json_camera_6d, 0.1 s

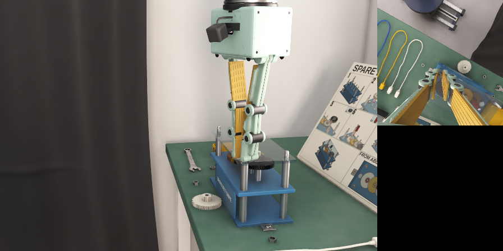R 102 38 713, 0 97 25, -50 -21 84, 12. Base. Camera 370, 0 -97 -25
{"arm": {"position": [0.102, 0.038, 0.713], "rotation": [-0.866, 0.126, -0.485, -0.501, -0.214, 0.839], "gripper": 0.012}, "base": [0.000, 0.000, 0.000]}

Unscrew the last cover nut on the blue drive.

{"arm": {"position": [0.102, 0.038, 0.712], "rotation": [-0.777, 0.158, -0.610, -0.630, -0.192, 0.753], "gripper": 0.027}, "base": [0.000, 0.000, 0.000]}
